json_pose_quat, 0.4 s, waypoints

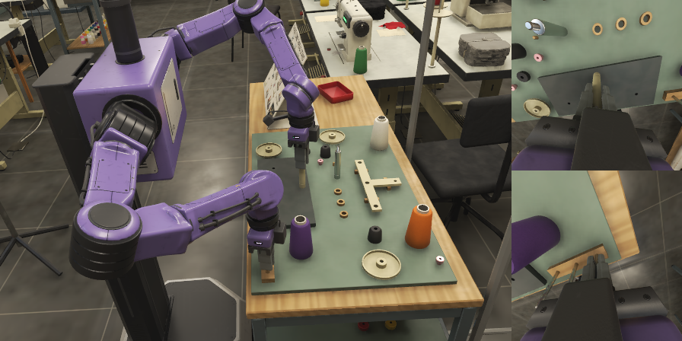R 333 -309 859, 0 0 -100, -28 -96 0, 7. L 452 3 916, 0 0 -100, -38 -92 0, 18. Base. Camera 343 -995 1589, -2 82 -57, 100 -3 -8
{"right": {"position": [0.333, -0.309, 0.859], "rotation": [0.001, -0.990, 0.144, 0.000], "gripper": 0.007}, "left": {"position": [0.452, 0.003, 0.916], "rotation": [0.000, 0.981, -0.195, 0.001], "gripper": 0.018}, "base": [0.000, 0.000, 0.000]}

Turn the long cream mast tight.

{"right": {"rotation": [0.002, -0.990, 0.144, -0.001], "gripper": 0.000}, "left": {"rotation": [0.000, 0.980, -0.200, 0.001], "gripper": 0.033}}
